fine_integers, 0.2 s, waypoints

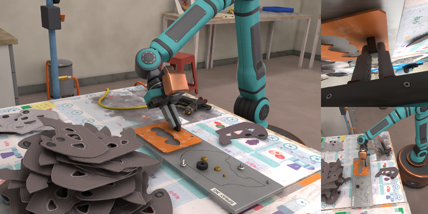R 760 -17 40, 25 68 -69, -94 35 0, 12. Base. Camera 1594 471 464, -78 -51 -36, -56 83 4
75990,-1746,3969,-13816,19825,5873,1156,0,0,0

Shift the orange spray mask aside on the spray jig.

75928,-1799,3949,-13920,19884,5955,3956,40,-36,2
